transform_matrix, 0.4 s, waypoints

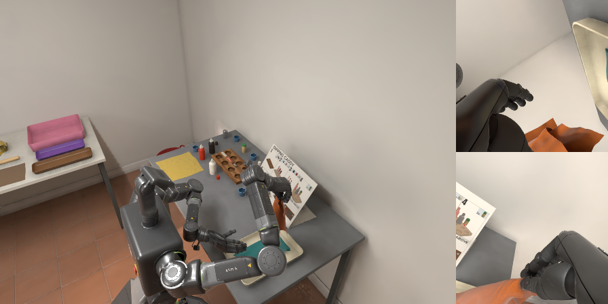R 539 -124 402, 21 -3 -98, 96 -16 21, 0, tips 15 39 126, 22 50 126, 4 50 126, -13 47 121, -28 49 110. L 358 -75 176, 99 -9 -14, 9 100 -1, 90, tips 15 5 124, 21 -99 126, 4 -99 125, -12 -100 122, -28 -99 105. Base. Camera -76 -811 1281, 38 72 -58, 87 -49 -2
right matrix: 0.164 0.965 0.206 0.539 0.987 -0.161 -0.030 -0.124 0.004 0.208 -0.978 0.402; gripper: 0.000; thumb: 0.015 0.039 0.126; index: 0.022 0.050 0.126; middle: 0.004 0.050 0.126; ring: -0.013 0.047 0.121; little: -0.028 0.049 0.110
left matrix: -0.142 0.089 0.986 0.358 0.007 0.996 -0.089 -0.075 -0.990 -0.006 -0.142 0.176; gripper: 0.090; thumb: 0.015 0.005 0.124; index: 0.021 -0.099 0.126; middle: 0.004 -0.099 0.125; ring: -0.012 -0.100 0.122; little: -0.028 -0.099 0.105
base: 0.000 0.000 0.000

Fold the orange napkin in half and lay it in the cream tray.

right matrix: 0.243 0.948 0.207 0.539 0.970 -0.238 -0.052 -0.120 0.000 0.213 -0.977 0.403; thumb: 0.016 0.059 0.119; index: 0.020 0.040 0.122; middle: 0.005 0.045 0.124; ring: -0.013 0.047 0.122; little: -0.028 0.050 0.110
left matrix: -0.124 0.057 0.991 0.364 0.006 0.998 -0.057 -0.084 -0.992 -0.001 -0.125 0.179; gripper: 0.083; thumb: 0.015 0.002 0.125; index: 0.021 -0.098 0.126; middle: 0.004 -0.096 0.125; ring: -0.012 -0.098 0.122; little: -0.028 -0.098 0.105
